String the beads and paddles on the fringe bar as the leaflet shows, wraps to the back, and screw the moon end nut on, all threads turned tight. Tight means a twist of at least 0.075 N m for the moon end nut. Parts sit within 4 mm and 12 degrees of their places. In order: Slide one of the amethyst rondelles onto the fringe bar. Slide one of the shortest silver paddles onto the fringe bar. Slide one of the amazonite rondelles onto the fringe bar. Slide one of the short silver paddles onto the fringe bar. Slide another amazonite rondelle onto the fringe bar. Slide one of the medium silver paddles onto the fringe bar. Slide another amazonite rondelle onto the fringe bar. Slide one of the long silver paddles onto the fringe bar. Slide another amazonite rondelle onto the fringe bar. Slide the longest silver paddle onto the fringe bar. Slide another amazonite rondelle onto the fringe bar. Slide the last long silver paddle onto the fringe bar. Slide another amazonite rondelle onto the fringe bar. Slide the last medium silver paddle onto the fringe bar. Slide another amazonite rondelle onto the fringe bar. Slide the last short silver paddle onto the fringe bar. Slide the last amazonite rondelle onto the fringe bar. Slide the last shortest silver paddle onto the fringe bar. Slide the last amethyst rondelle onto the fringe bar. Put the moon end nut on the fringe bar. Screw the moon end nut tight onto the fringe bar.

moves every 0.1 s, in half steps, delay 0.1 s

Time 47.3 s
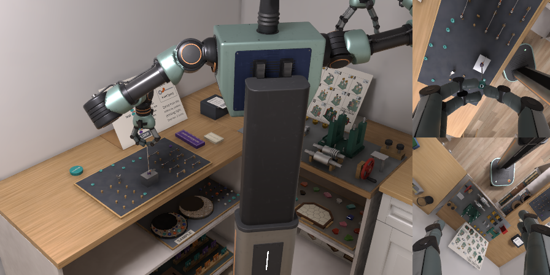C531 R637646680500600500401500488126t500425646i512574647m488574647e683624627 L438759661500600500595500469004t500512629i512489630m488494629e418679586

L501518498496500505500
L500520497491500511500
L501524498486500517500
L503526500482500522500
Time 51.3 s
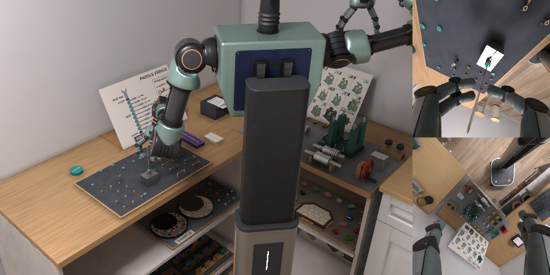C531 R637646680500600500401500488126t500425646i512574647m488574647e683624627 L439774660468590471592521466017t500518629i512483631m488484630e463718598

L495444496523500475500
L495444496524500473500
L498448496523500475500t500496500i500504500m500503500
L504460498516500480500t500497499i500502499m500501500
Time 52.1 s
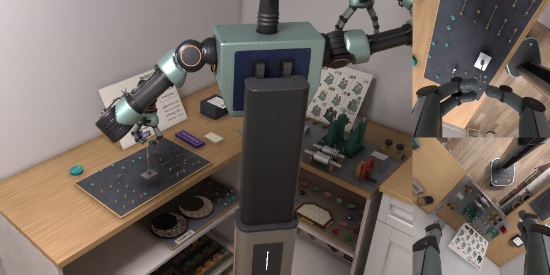C531 R636646680500600500401500488126t500425646i512574647m488574647e683624627 L441757661493600494594504466012t500514629i512486631m488485630e428693587

L563530531496524502500t500499499i500502499m500502499
L562548528495526503500t500501500i500501500m500500501
L558568524495528503500t500498499i500502499m500502499
L552582522495530503500t500500501i500500501m500500501
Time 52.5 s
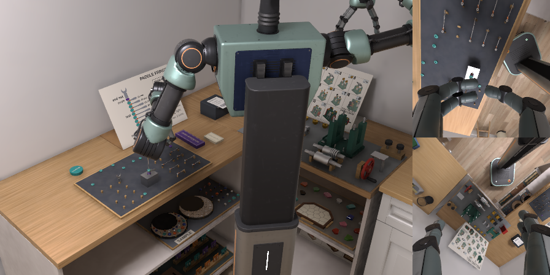C531 R637646680500600500401500488126t500425646i512574647m488574647e683624627 L454763668492599493587503450010t500514628i512487630m488487630e456715593

L548594521496532505500
L543598517496530505500
L537598515496528505500
L530594514499526504500
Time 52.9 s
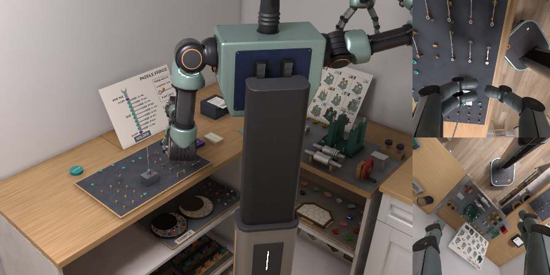C531 R637646680500600500401500488126t500425646i512574647m488574647e683624627 L464779672489599491576503435010t500514629i512487631m488487631e480721599

L521578509500520503500
L510552503502512501500
L503528500502506501500
L498512496
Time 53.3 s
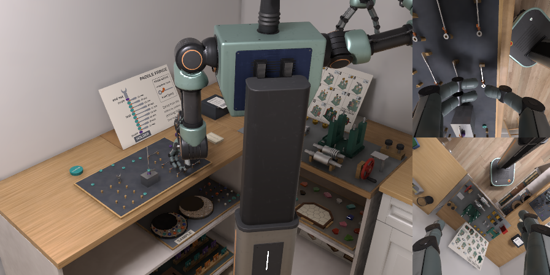C531 R637646680500600500401500488126t500425646i512574647m488574647e683624627 L470798675485598491563503423010t500514629i512487631m488487631e488722603

hold
hold
L498500499
hold
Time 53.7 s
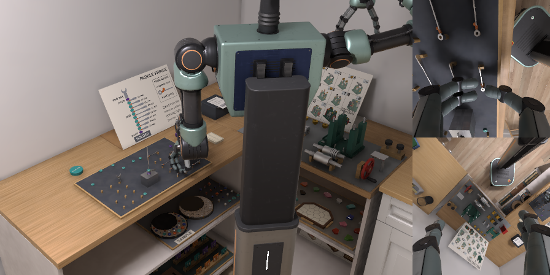C531 R637646680500600500401500488126t500425646i512574647m488574647e683624627 L470800675484598492563504422010t500514629i512487631m488487631e488722603

hold
hold
L500506500
L500516500
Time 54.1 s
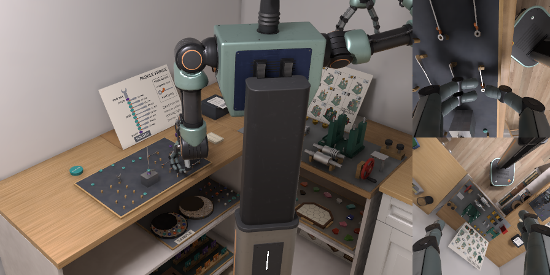C531 R637646680500600500401500488126t500425646i512574647m488574647e683624627 L470800675484598492563504422010t500514629i512487631m488487631e488722603

L500518500
L500516500
hold
L500502497
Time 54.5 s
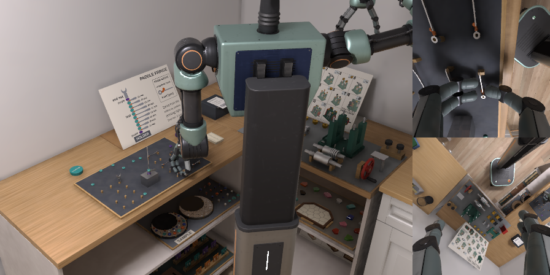C531 R637646680500600500401500488126t500425646i512574647m488574647e683624627 L470804675484598492563504422010t500514629i512487631m488487631e488722605

hold
Lt500495501i500505500m500505500
hold
Lt500495500i500506500m500505500
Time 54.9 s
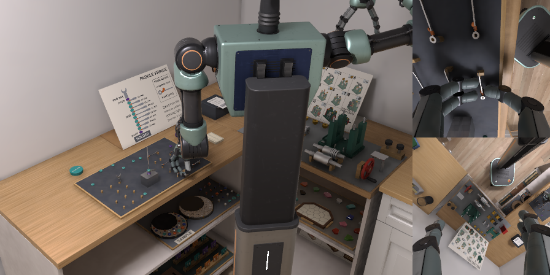C531 R637646680500600500401500488126t500425646i512574647m488574647e683624627 L470804675484598492563504422006t500512630i512489631m488489631e488722605

Lt500496500i500506500m500506500
Lt500500499i500501499m500501499
Lt500499498i500501498m500501498
Lt500498497i500502498m500501498
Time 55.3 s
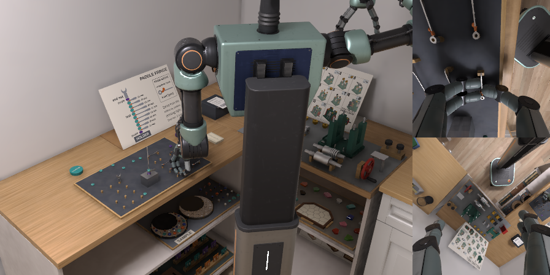C531 R637646680500600500401500488126t500425646i512574647m488574647e683624627 L470804675484598492563504422000t500510630i512493631m488492631e488722605

Lt500496498m500502499
Lt500497499
L498492499
L498478499
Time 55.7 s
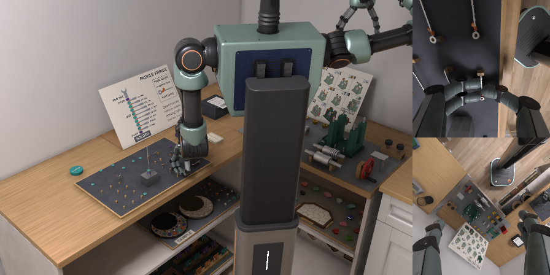C531 R637646680500600500401500488126t500425646i512574647m488574647e683624627 L470804675484598492563504422000t500509629i512493631m488492630e488722605

L491456495i500503499
L480432489500502500500
L467416483
L458410481500502500500
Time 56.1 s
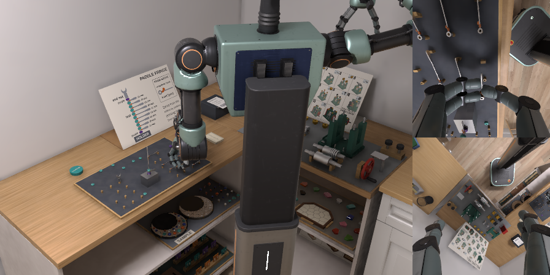C531 R637646680500600500401500488126t500425646i512574647m488574647e683624627 L468793675484598493562504422000t500509629i512493631m488492630e487722602

L452412479500502500500
L450414479502502501500
L445412478502502501500
L444414477
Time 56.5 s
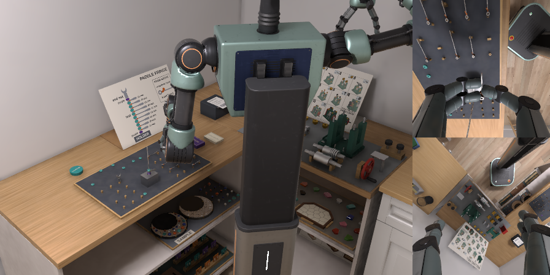C531 R637646680500600500401500488126t500425646i512574647m488574647e683624627 L459777671483598494561505421000t500509629i512493631m488492630e476721596

L442424476500502500500
L439436473500504500500
L444454477
L456478482
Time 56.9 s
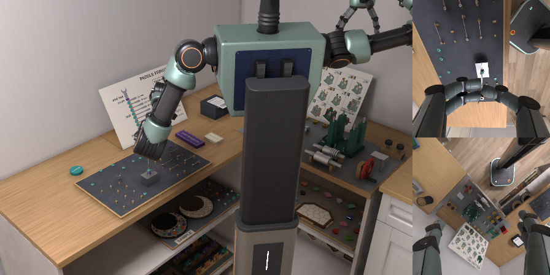C531 R637646680500600500401500488126t500425646i512574647m488574647e683624627 L446760666482598495559507419000t500509629i512493631m488492630e452713591

L472496487500500500500
L488504493
hold
L501500498
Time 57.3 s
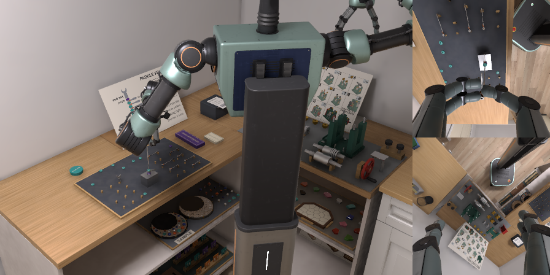C531 R636646680500600500401500488126t500425646i512574647m488574647e683624627 L441759664483598495559506419000t500509629i512493631m488492630e440705589

hold
hold
hold
L500508497
L503516497
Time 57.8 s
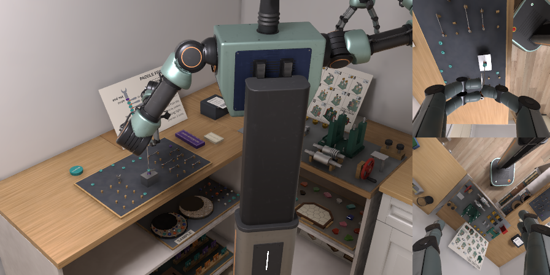C531 R637646680500600500401500488126t500425646i512574647m488574647e683624627 L441759664482598495559506419000t500509629i512493631m488492630e440705589

L503520497
L500522497500500503500
L498540499496498507500
L498560499491496514500
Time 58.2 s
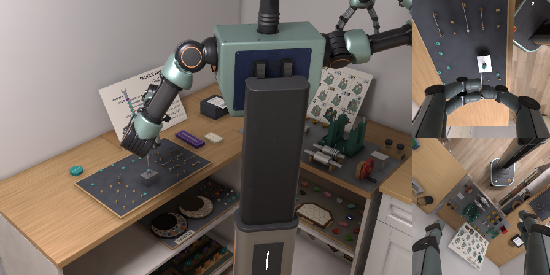C531 R637646680500600500401500488126t500425646i512574647m488574647e683624627 L441763664482598495559507419000t500509629i512493631m488492630e444707588

L500574500489494514500
L501576498490494512500
L501574498495498509500
L500568497499500504500
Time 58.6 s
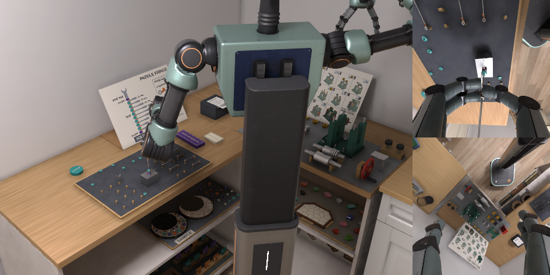C531 R637646680500600500401500488126t500425646i512574647m488574647e683624627 L441777664474596487561506421000t500509629i512493631m488492630e460716592

L498556496
L498538496
L498520499
L498508499
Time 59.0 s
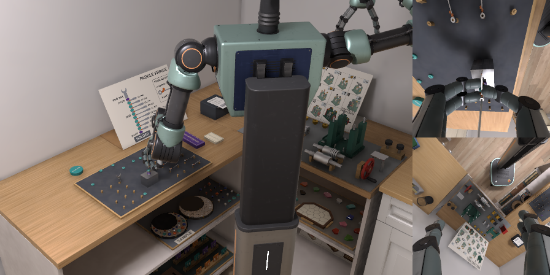C531 R637646680500600500401500488126t500425646i512574647m488574647e683624627 L441788664472595486561506421000t500509629i512493631m488492630e466718595

Lt500498499m500503499
Li500501499
hold
hold
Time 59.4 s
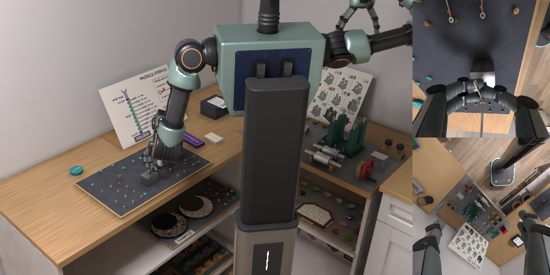C531 R637646680500600500401500488126t500425646i512574647m488574647e683624627 L441790664472595486561507421000t500506628i512495630m488494630e466718595

Lt500500501i500500501m500501500
Lt500502501i500498501m500499501
Lt500506501i500494501m500495501
Lt500509501i500491500m500492500
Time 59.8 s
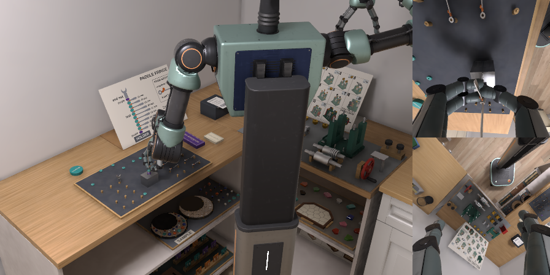C531 R637646680500600500401500488126t500425646i512574647m488574647e683624627 L441790664472595487561507421000t500507629i512495630m488494630e466718595

Li500492500
Lm500495500
hold
hold
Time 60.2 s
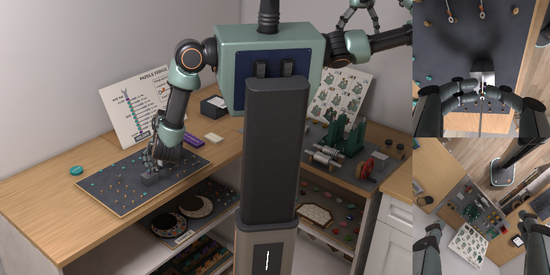C531 R637646680500600500401500488126t500425646i512574647m488574647e683624627 L441790664472595487561507421011t500515630i512486630m488487630e466718595

hold
hold
L500478497
L500454497
L498422499503500497500
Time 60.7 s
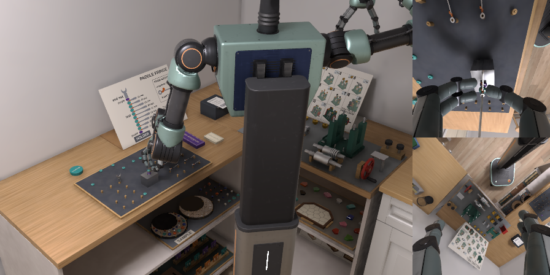C531 R637646680500600500401500488126t500425646i512574647m488574647e683624627 L441787664472595487561507421013t500516630i512486630m488486630e466718594

L500404497505500491500
L497400497510500482500
L497404497510500475500t500502500i500498500m500498500
L497420497510500475500i500497500m500497500
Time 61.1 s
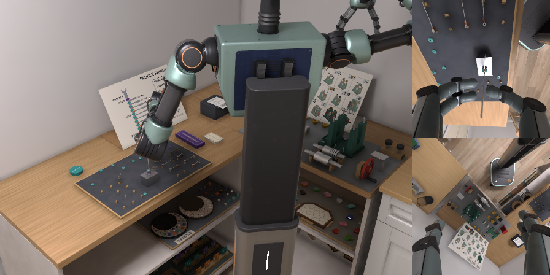C531 R637646680500600500401500488126t500425646i512574647m488574647e683624627 L441768665480598492562506421013t500516630i512486630m488486631e453713590

L496436499509500479500t500502500
L481458508505496484500i500499500m500499500
L458478523503490490500
L434502539502484494500
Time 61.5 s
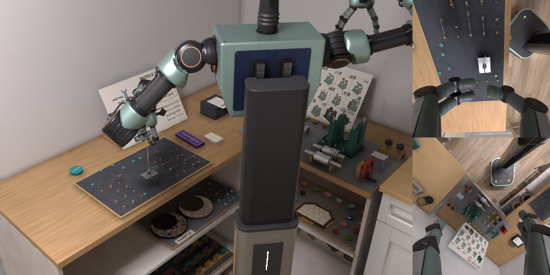C531 R636646680500600500401500488126t500425646i512574647m488574647e683624627 L439757666493600497563502423018t500518630i512483630m488483631e430696589

L420524548503480497500
L420548548503478497500
L429566540503480497500
L439582533504480498500
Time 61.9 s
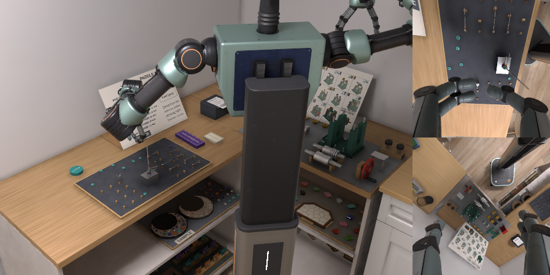C531 R637646680500600500401500488126t500425646i512574647m488574647e683624627 L423763676497600497574500432018t500518630i512483630m488483631e428696597

L449590528503480500500
L458596523503482500500
L461600522503482500500
L464598519503482500500
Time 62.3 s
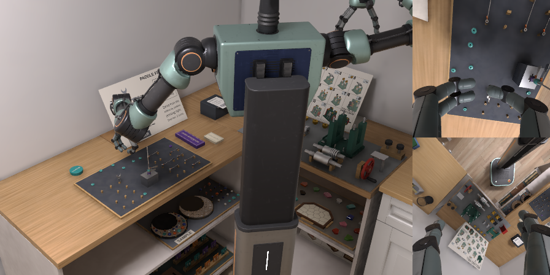C531 R636646680500600500401500488126t500425646i512574647m488574647e683624627 L414780681499600498582500442018t500518630i512483630m488483631e436704608

L469590516503484500500
L480576509503488500500
L489552504503494503500
L497528500
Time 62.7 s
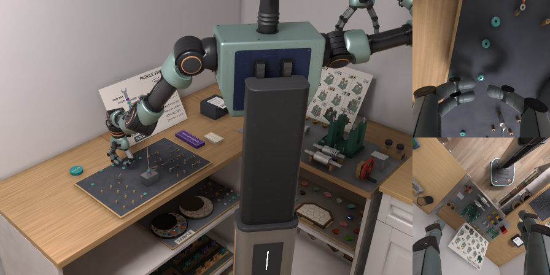C531 R636646680500600500401500488126t500425646i512574647m488574647e683624627 L407800685501600500588499452018t500518630i512483630m488483631e442707622

L500512497
hold
L500500497
hold
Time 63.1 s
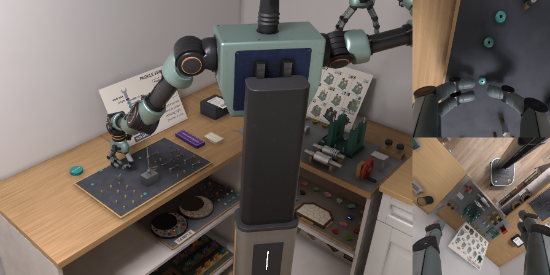C531 R637646680500600500401500488126t500425646i512574647m488574647e683624627 L407802685500600500588500453018t500518630i512483630m488483631e443707625

L500500500
hold
hold
L500506497500498500500
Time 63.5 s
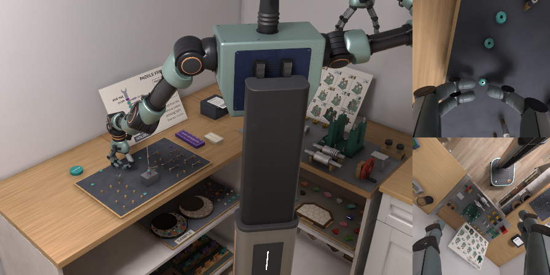C531 R636646680500600500401500488126t500425646i512574647m488574647e683624627 L407803686500600500588500453018t500518630i512483630m488483631e444708625

L501512498
L501514498
L500510500
L500506500
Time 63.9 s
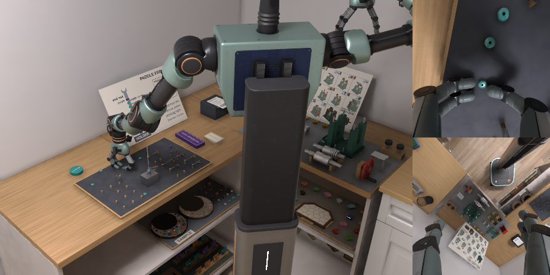C531 R637646680500600500401500488126t500425646i512574647m488574647e683624627 L407805686500600500588500453018t500518630i512483630m488483631e444707627

hold
hold
Lt500496500i500504500m500504500
Lt500495500i500505500m500505500
L500500497t500495500i500505500m500505500
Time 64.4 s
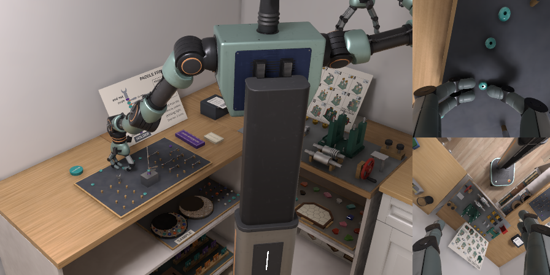C531 R637646680500600500401500488126t500425646i512574647m488574647e683624627 L407806686500600500588500453016t500517629i512484630m488484630e445707628

Lt500496500i500505500m500505500
Li500505500m500505500
Lt500502500i500499500m500505500
Li500499500m500505500
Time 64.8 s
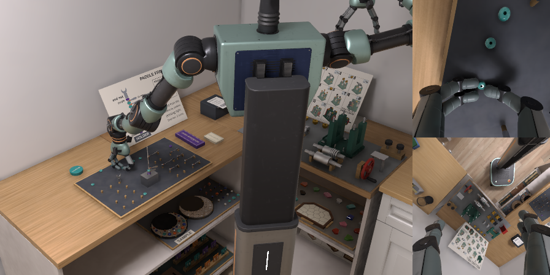C531 R637646680500600500401500488126t500425646i512574647m488574647e683624627 L407806686500600500588500453006t500512630i512489631m488490631e445707628

Lt500501500i500501500m500502500
Lt500497499i500503499m500500499
Lt500496499i500504499m500500499
hold
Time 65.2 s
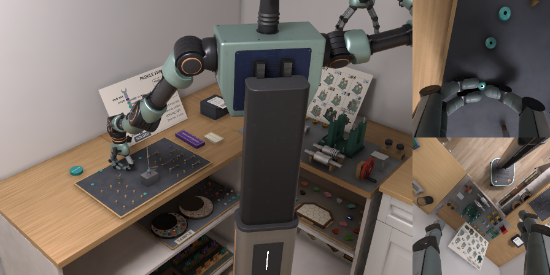C531 R637646680500600500401500488126t500425646i512574647m488574647e683624627 L407806686500600500588500453006t500514629i512489631m488493630e445707628

Lm500501500
hold
Lt500497499
Li500504499
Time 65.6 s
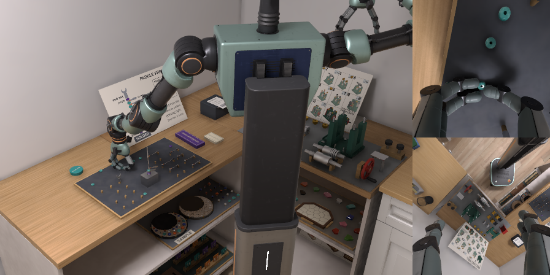C531 R637646680500600500401500488126t500425646i512574647m488574647e683624627 L407806686500600500588500453004t500512629i512489631m488494630e445707628

L500498497
L500486497
L501470496
L506442492
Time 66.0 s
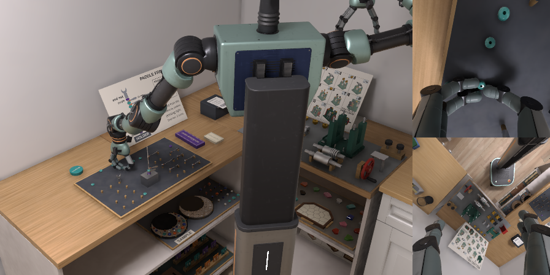C531 R637646680500600500401500488126t500425646i512574647m488574647e683624627 L407805686500600500588500453003t500512630i512489631m488494630e444707627

L514418486500498500500
L525408479500496500500
L530406473
L534406471500496497500i500505497m500501499
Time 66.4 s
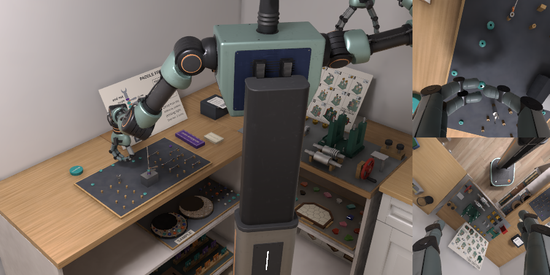C531 R636646680500600500401500488126t500425646i512574647m488574647e683624627 L410790683499600500589501455003t500512630i512489631m488494630e439707613

L537406471500496497500
L539408468500496497500
L546416463498496499500
L554426456498494499500
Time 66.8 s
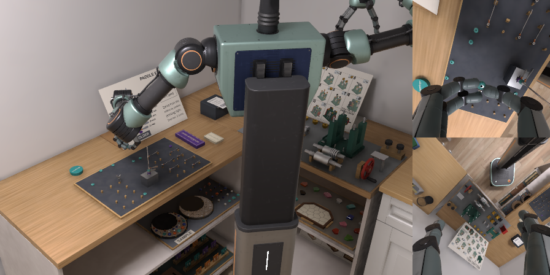C531 R637646680500600500401500488126t500425646i512574647m488574647e683624627 L417773678499600500590501456003t500512630i512489631m488495629e430698599

L563436448
L568458445500496497500
L567476446500496497500
L551492459
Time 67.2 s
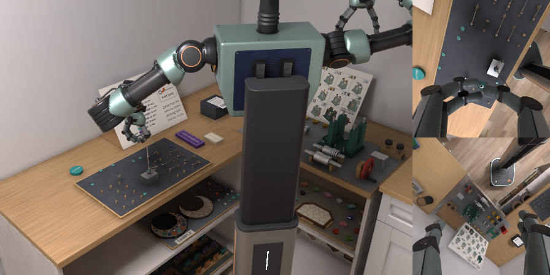C531 R636646680500600500401500488126t500425646i512574647m488574647e683624627 L428759669499600500591501459003t500512630i512489631m488495629e419682590

L533500473
L517504485500498500500
hold
hold
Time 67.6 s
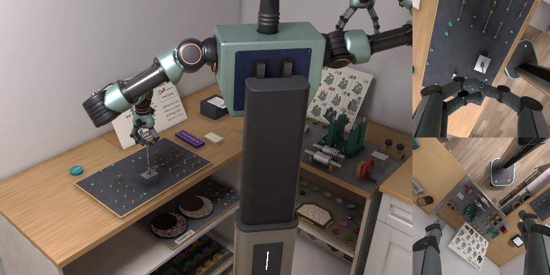C531 R637646680500600500401500488126t500425646i512574647m488574647e683624627 L438758661500600500592500461003t500512630i512489631m488495629e417678587

L500500497
hold
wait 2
L501508498
L503516500
